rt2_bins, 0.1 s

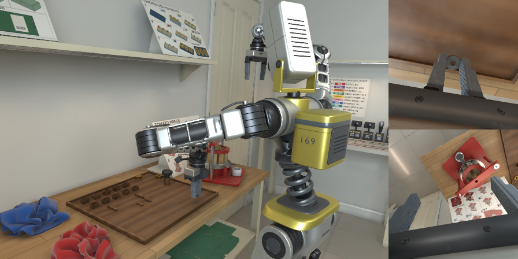R 378 -244 518, 0 0 -100, 0 100 0, 110. L 336 150 45, 0 0 -100, 22 -97 0, 21. Base. Camera -431 880 522, 72 -66 -20, -67 -74 4

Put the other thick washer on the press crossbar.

0 128 128 128 128 128 128 0 137 128 141 128 128 130 225 128 128 128
